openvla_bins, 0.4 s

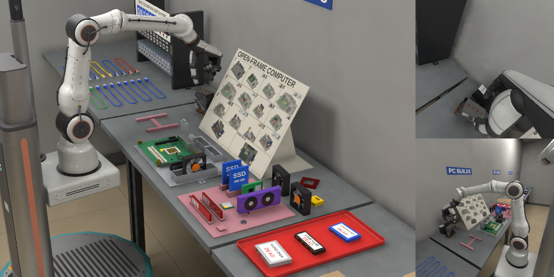R -15 -253 2736, 0 90 43, 76 -28 59, 37, tips 21 26 177, 22 107 178, 9 62 106, -14 57 94, -30 55 85. Base. Camera 1888, 0 -91 -42

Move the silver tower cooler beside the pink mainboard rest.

136 131 123 127 129 129 70 128 128 128 128 128 128 128 128 128 128 128 128 128 128 128 128 128 128
